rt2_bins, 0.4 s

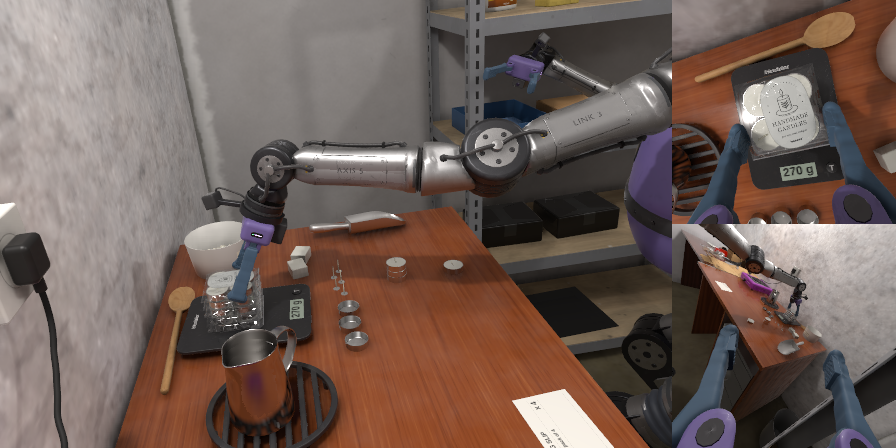R 495 -110 256, -2 100 -7, 96 4 26, 100. L 619 709 93, 31 30 -90, 69 -72 0, 87. Camera -30 1200 541, 59 -69 -42, -78 -62 -10

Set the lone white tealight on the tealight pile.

0 128 128 128 128 128 128 0 128 128 127 128 128 128 0
